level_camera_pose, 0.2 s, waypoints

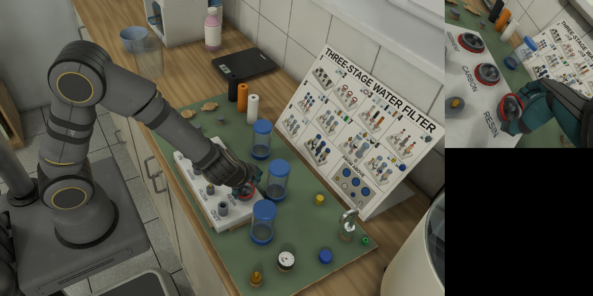R 53 751 571, 0 100 0, 67 0 74, 51, tips 14 8 104, 19 73 105, 4 71 105. Base. Camera 822, 0 72 69, 100 1 0
R513688393500600500567500574051t500500500i500500500m500500500 B500500500

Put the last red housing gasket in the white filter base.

R513689393500600500567500574036t500511499i499493500m499497500
